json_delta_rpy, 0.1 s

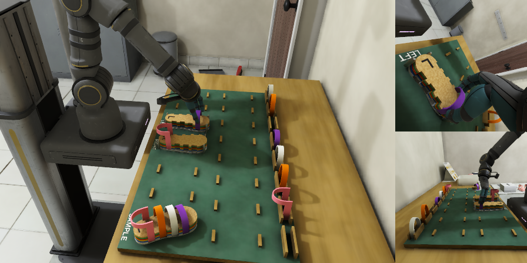R 368 55 67, 27 0 -96, 2 100 0, 52, tips 13 8 104, 17 72 105, 3 72 105. Base. Camera 448 -791 650, -8 79 -61, 99 10 1

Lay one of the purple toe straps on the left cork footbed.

{"arm": {"grip": 0.60}}
